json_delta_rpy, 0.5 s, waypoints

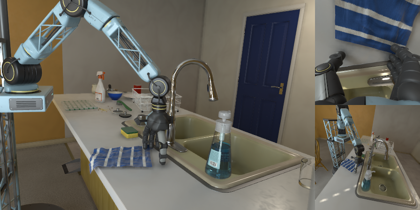R 640 -453 941, 0 1 -100, 0 100 1, 129, tips 0 -77 176, 30 74 179, 0 75 178, -30 75 178. Camera 341 -1307 1332, 32 93 -21, 95 -31 5

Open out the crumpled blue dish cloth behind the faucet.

{"arm": {"position": {"x": -24.5, "y": -14.2, "z": 50.4}, "rotation": {"roll": -0.8, "pitch": -0.4, "yaw": -19.1}, "grip": 0.88, "thumb": {"thumb_x": 0.0, "thumb_y": -2.6, "thumb_z": -0.1}, "index": {"index_x": 0.0, "index_y": 4.2, "index_z": -1.2}, "middle": {"middle_x": 0.0, "middle_y": 2.2, "middle_z": -0.1}, "ring": {"ring_x": 0.0, "ring_y": 2.4, "ring_z": -0.1}}}
